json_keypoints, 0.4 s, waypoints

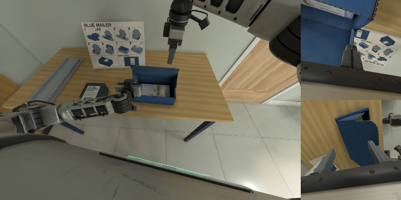R 533 12 278, 3 4 -100, -100 -5 -3, 80. L 466 183 140, 91 12 -40, -15 99 -3, 2. Base. Head 12 56. Camera 109 15 534, 55 12 -83, 21 -98 0
{"right": {"points": [529.9, 7.6, 397.8, 583.5, 14.9, 279.5, 483.3, 9.9, 276.4]}, "left": {"points": [357.3, 168.3, 188.7, 464.4, 194.1, 140.1, 467.7, 172.6, 140.8]}, "base": [0.0, 0.0, 0.000], "head": [0.208, 0.979]}

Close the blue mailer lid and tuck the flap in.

{"right": {"points": [526.0, 48.6, 368.9, 576.0, 54.1, 248.9, 476.2, 43.0, 248.9]}, "left": {"points": [357.6, 168.5, 188.6, 464.6, 193.1, 139.1, 467.6, 173.3, 139.8]}, "base": [0.1, 0.0, 0.000]}
